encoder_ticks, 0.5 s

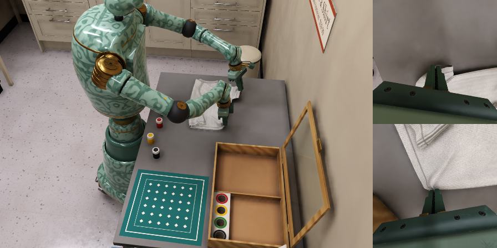R joints 71 15 -86 71 87 -91 89, 540 -70 32, 13 -1 -99, 5 100 0, 3. L joints 65 26 -68 70 81 -83 34, 611 167 62, 28 -13 -95, -49 -87 -2, 3. Torso joints 352. Base. Camera 498 -1273 1261, -9 69 -72, 99 11 -1
2851,2213,1075,2858,3042,1009,3064,3,2786,2348,1278,2849,2966,1109,2439,3,352,0,0,2048

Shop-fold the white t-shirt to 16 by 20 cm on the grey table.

2855,2271,1044,3036,2945,991,3209,1,2753,2473,1279,3136,2894,1074,2678,1,352,0,0,2048
